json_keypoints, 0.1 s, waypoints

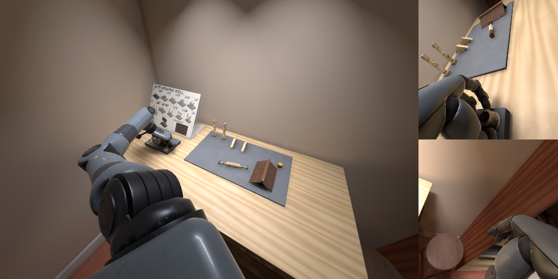R 540 -275 1139, 0 0 -100, 100 0 0, 96, tips 17 -13 122, 29 106 123, 6 107 125, -18 107 121. L 183 739 827, 0 0 -100, -90 43 0, 17, tips 17 -23 108, 26 -69 109, 6 -44 74, -13 -40 66. Base. Head 60 39. Camera 93 74 1399, 39 67 -63, 87 -50 0
{"right": {"points": [540.3, -275.4, 1259.3, 482.3, -275.4, 1139.4, 598.3, -275.4, 1139.3], "thumb": [16.8, -12.6, 122.0], "index": [29.1, 106.0, 123.5], "middle": [5.6, 106.9, 124.6], "ring": [-18.0, 106.8, 121.1]}, "left": {"points": [182.4, 739.1, 946.8, 165.9, 747.4, 826.8, 199.5, 731.4, 826.8], "thumb": [17.0, -22.9, 108.0], "index": [26.0, -69.4, 109.2], "middle": [5.6, -43.8, 74.4], "ring": [-13.1, -40.2, 66.4]}, "base": [0.0, 0.0, 0.000], "head": [1.046, 0.682]}

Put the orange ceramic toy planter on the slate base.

{"left": {"points": [182.9, 737.9, 962.0, 166.4, 746.1, 842.0, 199.8, 730.2, 842.0], "thumb": [16.9, -22.3, 107.9], "index": [26.5, -69.7, 109.2], "middle": [5.6, -43.4, 73.5], "ring": [-13.2, -40.1, 66.7]}, "base": [-0.1, 0.2, 0.001], "head": [1.036, 0.682]}
